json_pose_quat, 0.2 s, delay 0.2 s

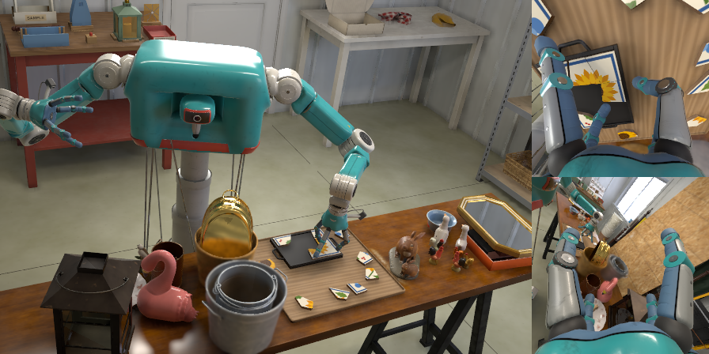R 352 -310 439, 20 98 -7, 98 -20 -5, 126, tips 0 -73 123, 72 0 123, 0 72 123, -72 0 123. L 340 443 73, -2 -3 -100, 57 82 -4, 48, tips 0 31 123, 92 0 112, 0 -30 123, -94 0 111. Base. Camera 1856 43 1215, -85 10 -51, 5 99 11
{"right": {"position": [0.352, -0.310, 0.439], "rotation": [0.444, -0.578, -0.449, -0.518], "gripper": 0.126, "thumb": [0.000, -0.073, 0.123], "index": [0.072, 0.000, 0.123], "middle": [0.000, 0.072, 0.123], "ring": [-0.072, 0.000, 0.123]}, "left": {"position": [0.340, 0.443, 0.073], "rotation": [0.005, -0.300, -0.954, 0.017], "gripper": 0.048, "thumb": [0.000, 0.031, 0.123], "index": [0.092, 0.000, 0.112], "middle": [0.000, -0.030, 0.123], "ring": [-0.094, 0.000, 0.111]}, "base": [0.000, 0.000, 0.000]}

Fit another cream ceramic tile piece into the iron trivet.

{"left": {"position": [0.388, 0.535, 0.055], "rotation": [-0.001, -0.097, -0.995, 0.003], "index": [0.095, 0.000, 0.109], "ring": [-0.096, 0.000, 0.108]}}
